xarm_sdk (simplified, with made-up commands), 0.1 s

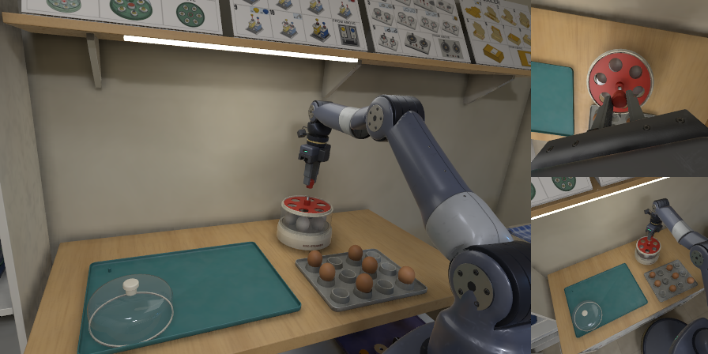R 680 -218 215, 7 1 -100, 18 -98 0, 26. Base. Camera -58 563 540, 75 -60 -29, -61 -79 7
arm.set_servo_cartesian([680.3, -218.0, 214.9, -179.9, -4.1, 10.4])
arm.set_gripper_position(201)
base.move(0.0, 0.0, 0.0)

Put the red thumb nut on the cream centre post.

arm.set_servo_cartesian([680.6, -217.0, 203.0, -179.9, -4.1, 10.4])
arm.set_gripper_position(0)
base.move(0.0, 0.1, 0.0)
